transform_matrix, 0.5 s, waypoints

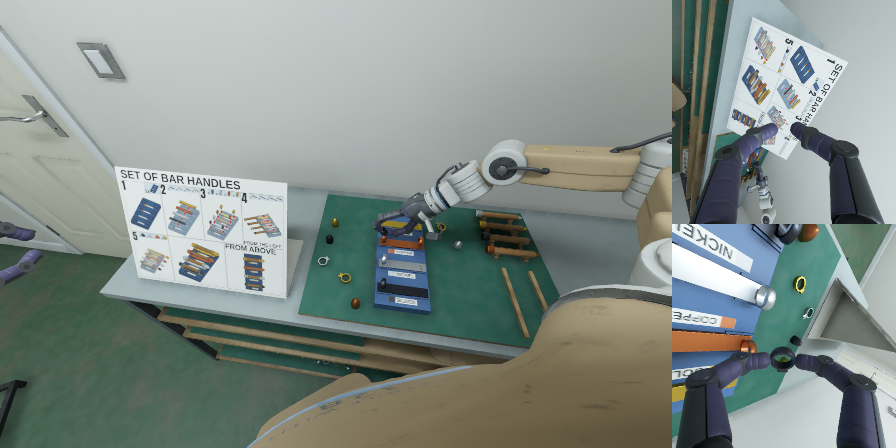R 403 -320 912, 32 58 -75, 11 76 64, 24, tips 0 -22 130, 0 19 130. L 462 271 1131, 55 -51 -67, 77 0 64, 14, tips 0 16 146, 0 -15 147. Base. Head -26 49. Camera 88 -35 1410, 59 -29 -75, -44 -90 0
right matrix: -0.939 0.113 0.324 0.403 0.292 0.760 0.581 -0.320 -0.180 0.640 -0.747 0.912; gripper: 0.024; thumb: 0.000 -0.022 0.130; index: 0.000 0.019 0.130
left matrix: 0.324 0.772 0.547 0.462 0.862 -0.002 -0.507 0.271 -0.390 0.636 -0.666 1.131; gripper: 0.014; thumb: 0.000 0.016 0.146; index: 0.000 -0.015 0.147
base: 0.000 0.000 0.000
head: -0.452 0.850

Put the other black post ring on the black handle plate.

right matrix: -0.584 0.680 0.443 0.330 0.682 0.116 0.722 -0.329 0.440 0.724 -0.531 0.911; gripper: 0.009; thumb: 0.000 -0.016 0.128; index: 0.000 0.010 0.127
left matrix: 0.323 0.772 0.547 0.462 0.863 -0.002 -0.506 0.271 -0.390 0.635 -0.667 1.131
